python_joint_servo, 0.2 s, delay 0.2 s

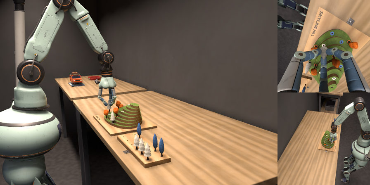R joints -2 17 129 -1 29 7, 362 14 87, 0 0 -100, 100 -7 0, 14, tips 0 -15 145, 13 8 145, -12 7 145. Torso joints 305. Base. Camera 0 -1280 397, 38 91 -19, 92 -39 -4
arm.servo_j([-0.039, 0.289, 2.254, -0.011, 0.498, 0.115])
arm.gripper.move(0.014)
arm.move_thumb(0.000, -0.015, 0.145)
arm.move_index(0.013, 0.008, 0.145)
arm.move_middle(-0.012, 0.007, 0.145)
torso.move(0.305)
base.move(0.000, 0.000, 0.000)

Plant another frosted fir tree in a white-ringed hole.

arm.servo_j([-0.034, 0.306, 2.258, -0.006, 0.475, 0.107])
arm.gripper.move(0.000)
arm.move_thumb(0.000, -0.008, 0.142)
arm.move_index(0.004, 0.003, 0.140)
arm.move_middle(-0.003, 0.002, 0.140)
